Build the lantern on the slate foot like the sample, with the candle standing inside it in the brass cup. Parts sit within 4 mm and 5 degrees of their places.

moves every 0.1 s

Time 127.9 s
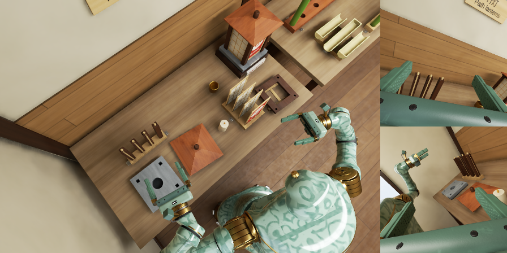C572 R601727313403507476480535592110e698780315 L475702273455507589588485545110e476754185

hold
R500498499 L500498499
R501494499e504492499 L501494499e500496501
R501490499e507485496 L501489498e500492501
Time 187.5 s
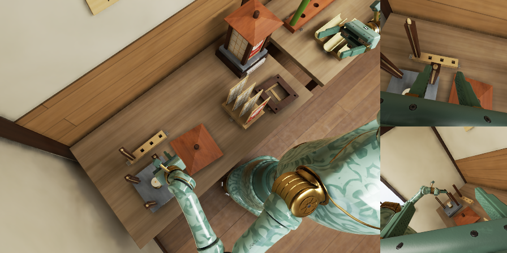C572 R615661368404507471475535590110e720702363 L468733289457571557580500560043e527702195

B477536500
B476537500
B476536500
B477535500
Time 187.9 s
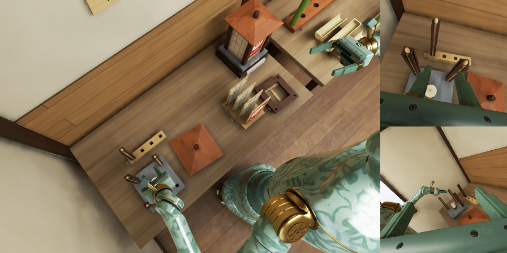C572 R605660351404507471475535590110e710702346 L458734272458571557580500560043e517702179

B478534500
B480532499
B482528500
B484524500
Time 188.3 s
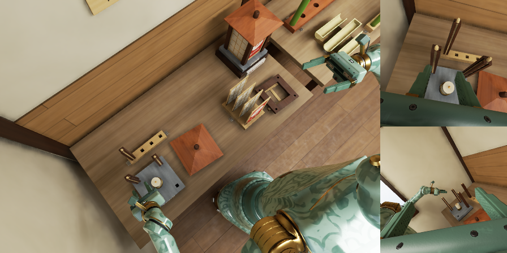C572 R596660337404507471475535590110e702702332 L449734259458571557580500560043e508702165

B487520500
B490516500
B494510500
B497504500
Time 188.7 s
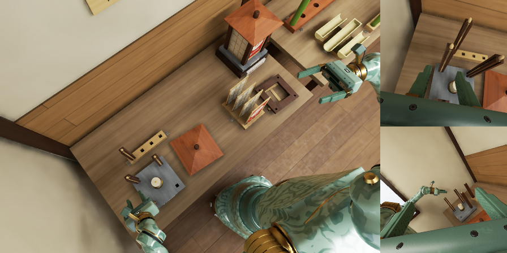C572 R592660330404507471475535590110e697702325 L445734251458571557580500560043e504702158

hold
hold
hold
hold
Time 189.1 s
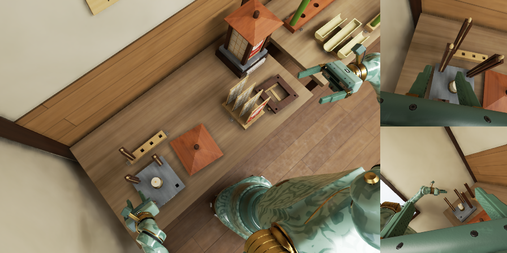C572 R592661330404507471475535590110e697702325 L445733252458571557580500560043e504702157

hold
hold
hold
hold
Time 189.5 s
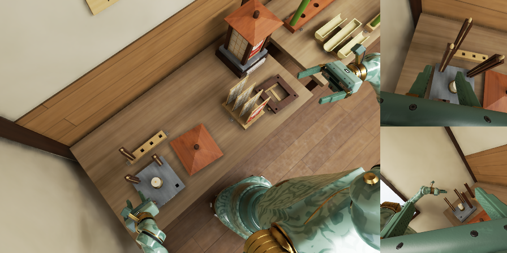C572 R592661330404507471475535590110e697702325 L445733251458571557580500560043e504702157

hold
hold
Le504512504
Le507521508
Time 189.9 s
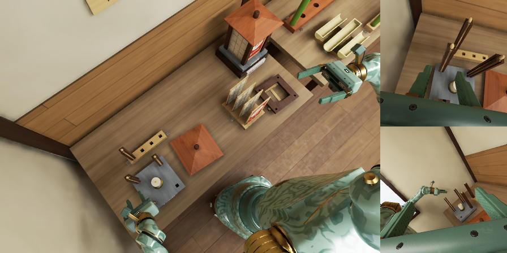C572 R592660330404507471475535590110e697702325 L445733251458571557580500560043e505703158

Le507522509
hold
Le502506503
hold
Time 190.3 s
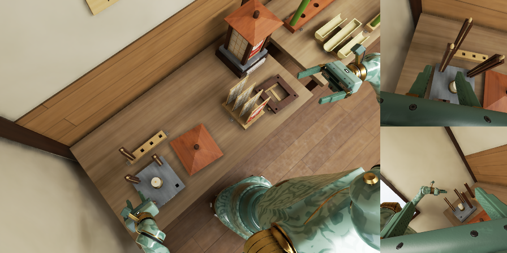C572 R592660330404507471475535590110e697702325 L445733251458571557580500560043e507710160

hold
L500500501
L498500508
L494500517
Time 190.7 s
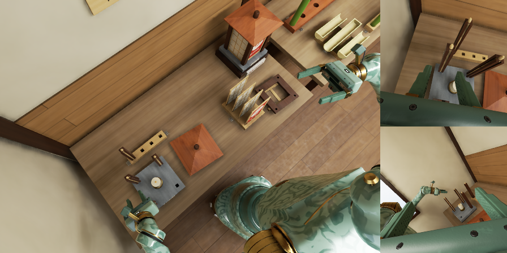C572 R592660330404507471475535590110e697702325 L445734253458571557580500560043e506710162

L491500528499499499500
L488500537
L486501542499499499500
L486503544499499499500
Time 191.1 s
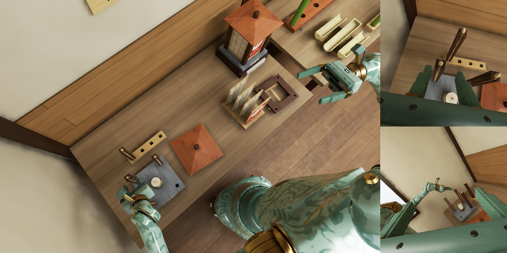C572 R592661330404507471475535590110e697702325 L440734268458572555579500561043e493706173

L486506545499499499500
L486509543499499500500
L487510540499499500500
L489510536500499499500
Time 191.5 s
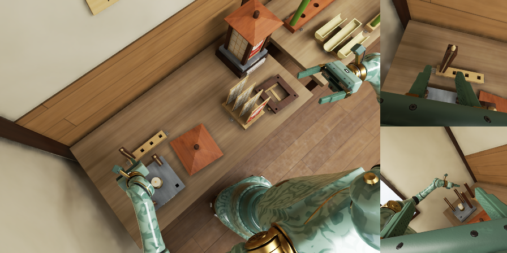C572 R592661330404507471475535590110e697702325 L434738286457574552578500563043e483703190

L494511525500500499500
L498512513
L500507504
hold
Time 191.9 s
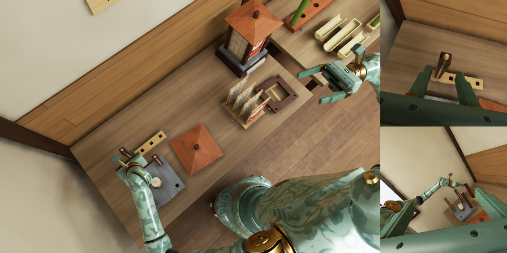C572 R592661330404507471475535590110e697702325 L432742293458574552578500563043e483707198

L501500500
hold
L500501501
L497506504
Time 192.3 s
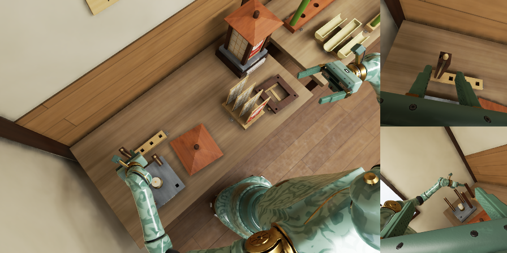C572 R592661330404507471475535590110e697702325 L432743294458574552578500563043e483707198

L493512507
L491516511
L490518513
L489518513
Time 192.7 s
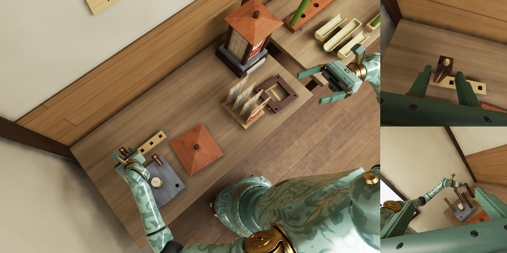C572 R592661330404507471475535590110e697702325 L428749298458574552578500563043e484711205

L490518512
L492515510
L494512508
L497506505500499501500
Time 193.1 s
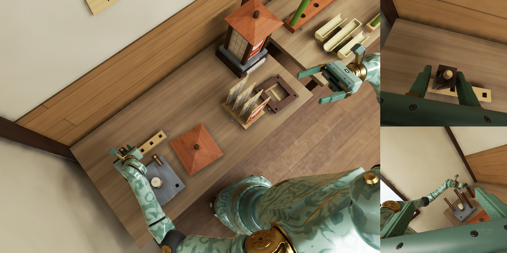C572 R592661330404507471475535590110e697702325 L425756303458574552578500563043e486714213

L499502501
hold
L500499499500500500460
L500499500500500500460
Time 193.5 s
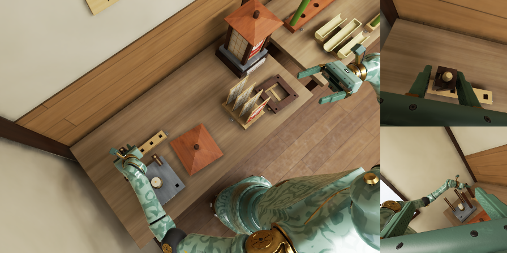C572 R592661330404507471475535590110e697702325 L424757303457574552578500563040e486715213

L500499500500500500460
hold
L500498499
L500491499
L500482500
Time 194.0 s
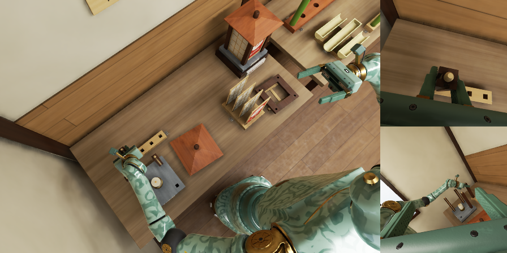C572 R592661330404507471475535590110e697702325 L424756303457574552578500563023e486714213

L501474500e490485494
L503471499500502500500
L510472494500508500500
L518474491500514500500
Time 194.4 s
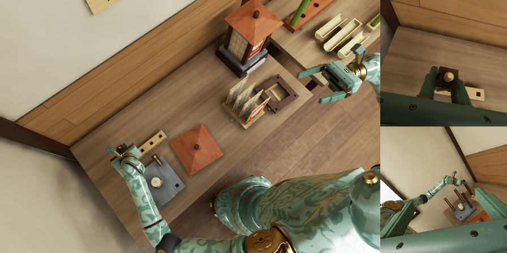C572 R592661330404507471475535590110e697702325 L426744302460574554581501559023e482707208

L523476488500517499500
L525478488500518499500
L526479488500518500500
L525479487500518500500
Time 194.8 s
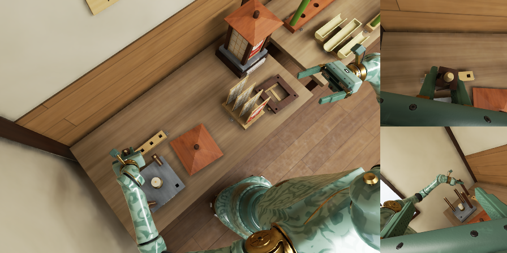C572 R592661330404507471475535590110e697702325 L437734297475574562593501537023e479699197

L525479487500519499500
L525480487500519499500
L525482486500519500500
L526484486500518500500e502484483
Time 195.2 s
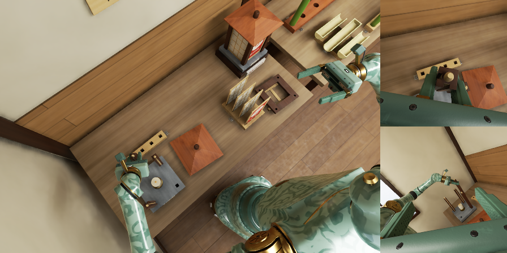C572 R592661330404507471475535590110e697702325 L447726291493574567599500510023e478688188

L526488487500518499500e503490486
L526493486500519499500
L525498486501519500500
L525501485501518500500
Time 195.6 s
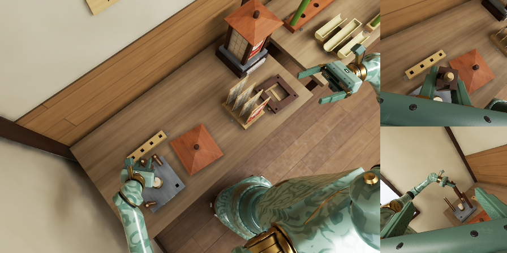C572 R592661330404507471475535590110e697702325 L458723285511574566599500483023e480687182

L525505485500518500500
L526509485500519500500
L525512485500519499500
L525514485500518499500
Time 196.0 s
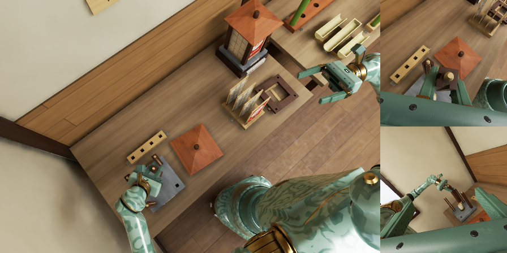C572 R592661330404507471475535590110e697702325 L469726279529574561590500457023e482690179

L525515484500518500500
L525515484500518500500
L525514485500518500500
L524515485500518500500
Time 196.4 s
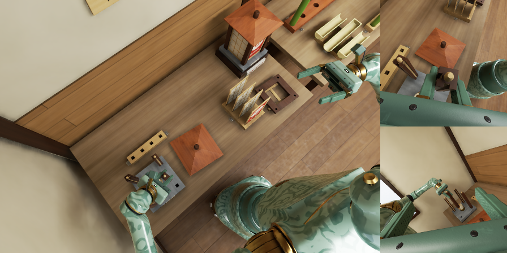C572 R592660330404507471475535590110e697702325 L480733272544574551575501434023e484692177

L521520485499516500500
L518525487499513500500
L511525493500508500500
L503522498
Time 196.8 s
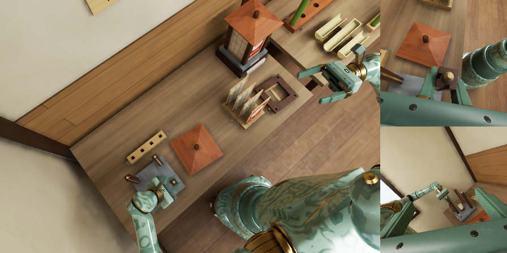C572 R592661330404507471475535590110e697702325 L487743267553574542561500421023e484692177

L500516500
L500509500
L500504499
hold
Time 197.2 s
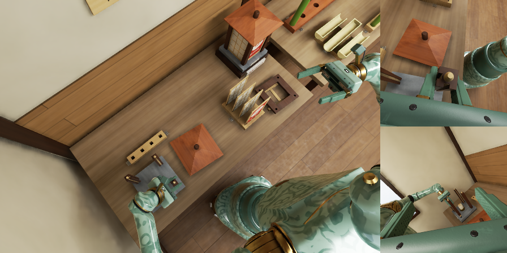C572 R592661330404507471475535590110e697702325 L487748267553574542561501421023e484694178

hold
L500499500
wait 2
L500501500
L500503500
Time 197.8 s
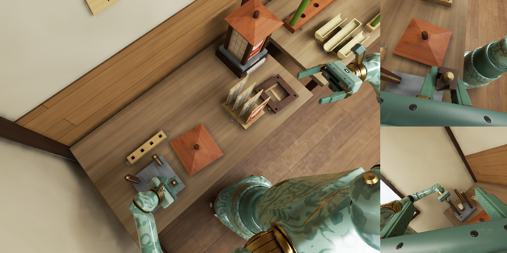C572 R592661330404507471475535590110e697702325 L487748267553574542561501421023e484694178

L501504500500500499500
L501505500
L500505500
L500506499
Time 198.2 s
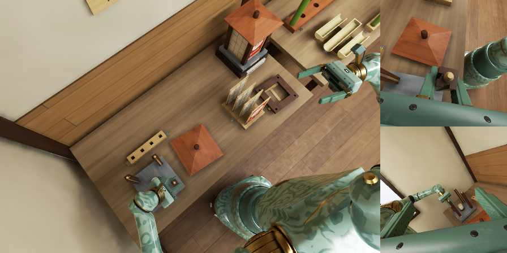C572 R592661330404507471475535590110e697702325 L487751267554573541561500421023e484695178

L500505499
L500505500
L501505500
L501505500
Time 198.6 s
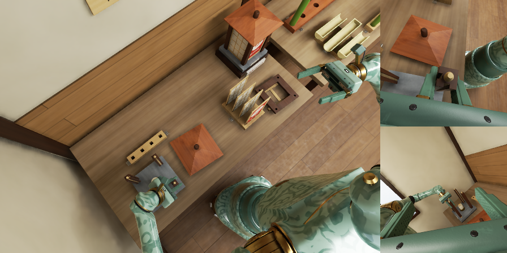C572 R592661330404507471475535590110e697702325 L488753267554574541561500421024e484696179

L500505500
L500505500
L500505500
L500505500
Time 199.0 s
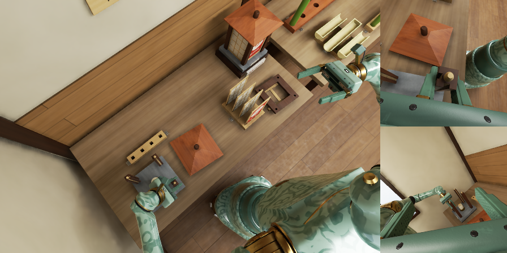C572 R592661330404507471475535590110e697702325 L487755267554573541561500421023e485697179

L501505500
L501505500
hold
L500500500
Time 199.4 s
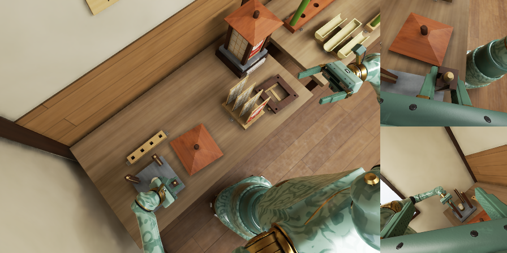C572 R592660330404507471475535590110e697702325 L487756267554573542561500421024e485698180

hold
hold
hold
hold
hold
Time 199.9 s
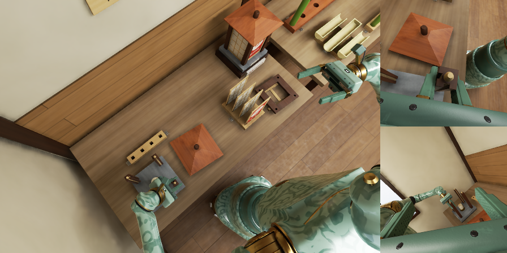C572 R592661330404507471475535590110e697702325 L487756267554573541561500421023e485698180

L500500499500500500520
hold
hold
hold
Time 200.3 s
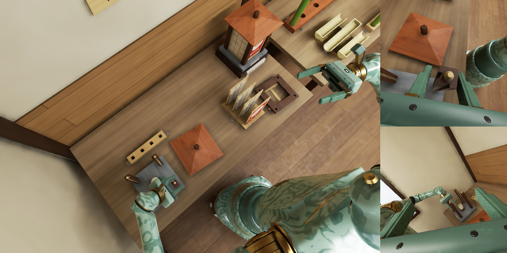C572 R592661330404507471475535590110e697702325 L487756267554573541561500421043e485698179

L500497500
L500488500
L499478499
L498465497
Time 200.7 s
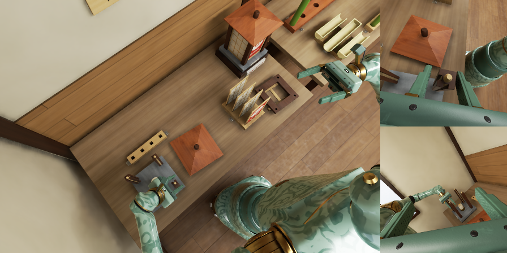C572 R592661330404507471475535590110e697702325 L487751267554574541561500421043e484695178

L501457500500500500486
L513463512499500500500
L525475524
L532488530e490494517
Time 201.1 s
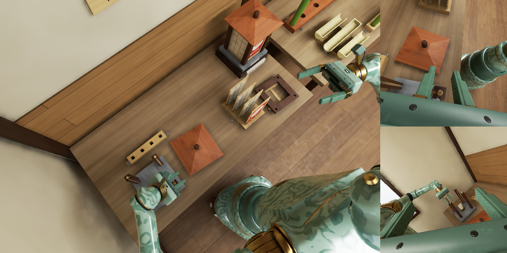C572 R592660330404507471475535590110e697702325 L492737271553574541561499421029e481688180

L534498531499499500500e493510522
L536502533e498529525
L538502536
L540502538500500500500
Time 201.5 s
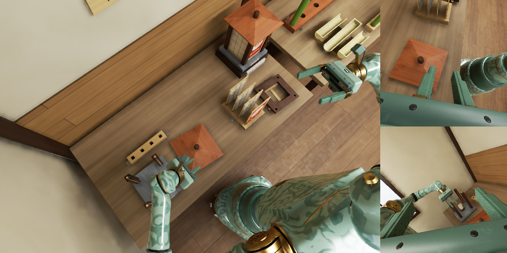C572 R592660330404507471475535590110e697702325 L508737285553575540562498421029e480697191

L541502538499500500500
L541502538
L541501537500499501500
L541501536
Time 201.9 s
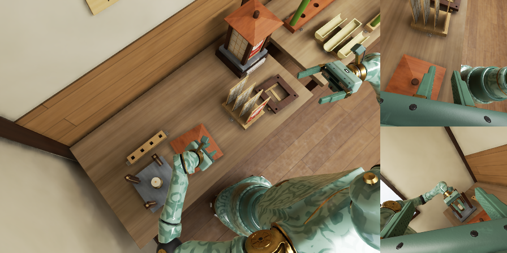C572 R592661330404507471475535590110e697702325 L526738301552576539562497422029e483710210

L541502536499500500500
L540503537499500500500e519518549
L540502537e522516548
L541502536500499501500
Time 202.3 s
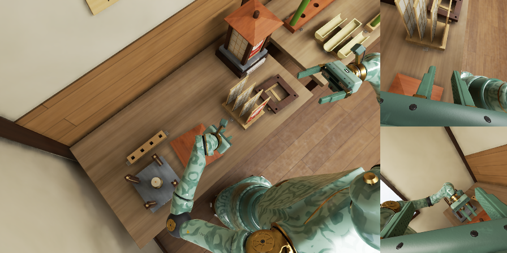C572 R592661330404507471475535590110e697702325 L543739317552576538562496422029e491718231

L541502536499499501500
L540502536
L540502536499500500500
L540503536
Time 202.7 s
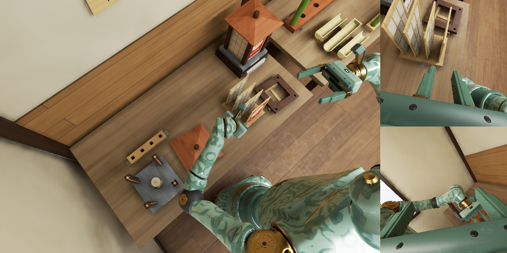C572 R592661330404507471475535590110e697702325 L561740332551578537563495422029e502719250

L540503536e535499539
L539502535500499501500e537498535
L536502532
L526505523500500500500
